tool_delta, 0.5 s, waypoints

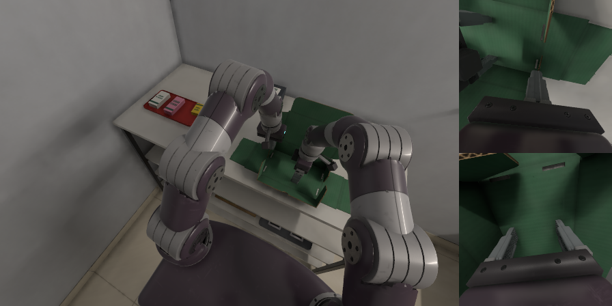R 278 702 409, 1 100 1, -47 1 -88, 78. L 172 637 494, 20 98 7, -86 14 49, 0. Base. Head 29 54. Camera 718, 0 81 58, 100 0 0

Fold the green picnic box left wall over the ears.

R521519404507500501489 L500500507500500500501 B500500500 E500500
